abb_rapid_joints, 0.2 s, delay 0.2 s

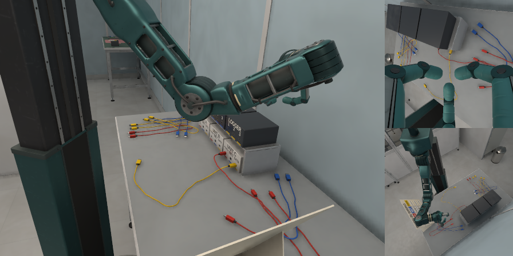R joints 2 36 86 88 -113 117, 496 170 365, -15 58 -80, 25 -76 -60, 22, tips 0 -20 137, 16 9 136, -17 10 137. Torso joints 841. Base. Camera 447 -575 596, -23 88 -42, 96 27 3
MoveAbsJ [2.1,35.7,86.2,88.0,-112.6,117.4], vmax, fine, tool0;
g_MoveTo 22.4;
Set_thumb [0.0,-20.0,136.9];
Set_index [16.3,9.4,136.4];
Set_middle [-17.0,9.8,136.7];
Set_torso [841.1];
Set_base [0.0,0.0,0.0];

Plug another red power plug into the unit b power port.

MoveAbsJ [2.1,36.0,86.1,88.1,-112.6,117.6], vmax, fine, tool0;
g_MoveTo 22.0;
Set_thumb [0.0,-20.6,136.8];
Set_index [16.0,9.6,136.2];
Set_middle [-17.9,10.3,136.8];
Set_torso [800.8];
